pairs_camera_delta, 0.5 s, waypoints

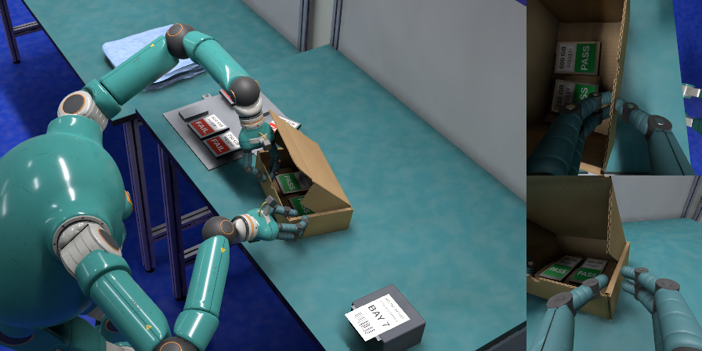R 79 101 1735, 75 -10 66, 58 58 -57, 17, tips 0 -17 145, 12 17 147, -12 17 147. L 7 0 1857, 22 85 47, -92 34 -19, 0, tips 0 8 146, 12 -6 146, -12 -6 147. Base. Camera 1327, 2 -74 -67

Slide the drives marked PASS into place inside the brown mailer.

R: position x=-9 y=+9 z=+11 rotation rx=+0.1 ry=+0.6 rz=-0.2 grip=+1 thumb thumb_x=+0 thumb_y=-1 thumb_z=+0 index index_x=+0 index_y=+0 index_z=+0 middle middle_x=+0 middle_y=+0 middle_z=-1 | L: position x=-8 y=+14 z=+14 rotation rx=-1.2 ry=+3.0 rz=-3.2 thumb thumb_x=+0 thumb_y=+1 thumb_z=+0 index index_x=+0 index_y=-1 index_z=+0 middle middle_x=+0 middle_y=-1 middle_z=+0 | base forward=+0 left=+0 turn_left=+0.0
